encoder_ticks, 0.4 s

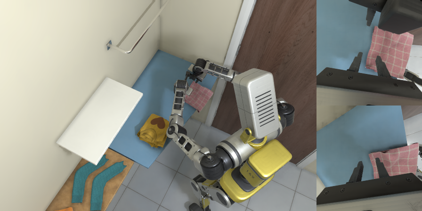R joints 65 17 -61 59 49 -87 -76, 609 -162 66, 21 -7 -97, -92 -34 -18, 37. L joints 60 1 -58 57 54 -68 -27, 578 -68 60, 25 -40 -88, -93 -35 -11, 40. Torso joints 416. Base. Camera -137 633 1554, 42 -29 -86, -57 -82 0
2791,2246,1355,2718,2603,1063,1187,37,2725,2055,1388,2697,2661,1271,1744,40,416,0,0,2048

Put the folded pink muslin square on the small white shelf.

2751,2345,1353,2915,2582,1096,1283,42,2710,2106,1337,2865,2560,1258,1845,44,416,0,0,2048
